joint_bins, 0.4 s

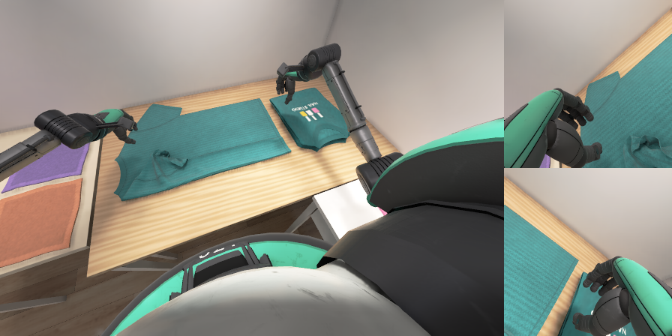R joints 26 33 -4 95 31 -74 6, 576 -338 173, 8 1 -100, 100 2 8, 42, tips 15 18 125, 21 75 125, 4 76 125, -13 76 122, -27 78 110. L joints 60 55 -72 99 34 -46 51, 588 213 145, 21 -3 -98, -97 14 -22, 35, tips 15 -22 124, 21 -72 125, 4 -72 125, -13 -72 121, -28 -74 109. Torso joints 332. Base. Head -20 56. Camera 86 -24 573, 49 -19 -85, -34 -94 2

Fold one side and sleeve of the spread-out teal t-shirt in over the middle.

128 128 128 128 128 128 128 111 128 128 128 128 128 128 128 128 128 128 128 128 128 128 128 97 130 135 143 59 137 178 89 128 128 128 128 129 128 128 128 128 128 128 128 128 128 128 128 128 128 128 128 128
